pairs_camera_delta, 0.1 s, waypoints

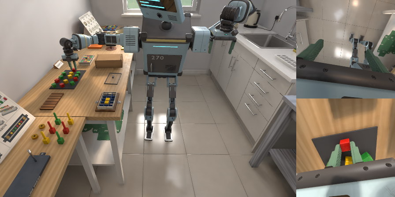R -616 -252 1385, 0 79 61, 100 -2 3, 24. L 430 -283 1005, -1 80 60, -100 -4 5, 110. Base. Camera 675, 1 -80 -60

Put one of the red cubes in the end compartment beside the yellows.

R: position x=+4 y=-21 z=-21 rotation rx=+0.0 ry=-0.2 rz=+0.0 grip=-3 | L: position x=+0 y=+0 z=+0 | base forward=+0 left=+0 turn_left=+0.0
